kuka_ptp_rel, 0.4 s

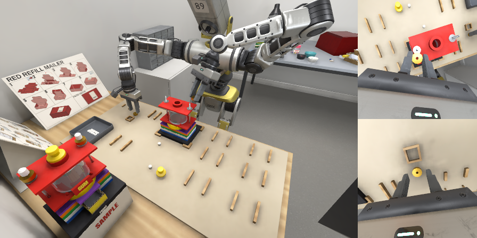R joints 112 60 -122 108 -83 75 44, 418 -288 869, 0 0 -100, 1 -100 0, 42. L joints 146 34 -123 123 -71 52 50, 401 72 1046, 41 -23 -88, -49 -87 0, 24. Torso joints 345. Base. Camera 930 336 1398, -66 -43 -62, -52 85 -3

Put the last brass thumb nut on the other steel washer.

R: PTP_REL {A1 0.03, A2 0.02, A3 0.00, A4 0.07, A5 -0.02, A6 0.02, A7 0.05}
L: PTP_REL {A1 -1.99, A2 -1.89, A3 0.26, A4 -3.27, A5 -0.08, A6 -0.24, A7 -1.13}
L: GRIP(16.1)
